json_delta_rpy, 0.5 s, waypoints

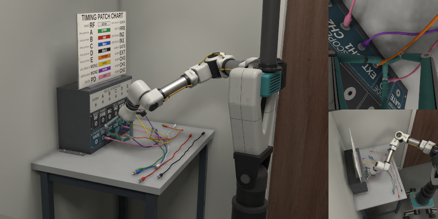R 725 -176 19, 52 -3 -85, -45 84 -30, 6, tips 0 -10 165, 5 7 165, -3 8 166. Base. Camera -415 1269 656, 50 -83 -26, -85 -52 2

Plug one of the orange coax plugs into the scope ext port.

{"arm": {"position": {"x": 11.9, "y": 7.2, "z": 1.9}, "rotation": {"roll": 0.0, "pitch": 0.0, "yaw": 0.5}, "grip": 0.12, "thumb": {"thumb_x": 0.0, "thumb_y": 22.2, "thumb_z": -14.6}, "index": {"index_x": -21.4, "index_y": -16.8, "index_z": -17.5}, "middle": {"middle_x": 20.3, "middle_y": -17.4, "middle_z": -18.1}}, "base": {"forward": 0.2, "left": 0.0, "turn_left": 0.0}}
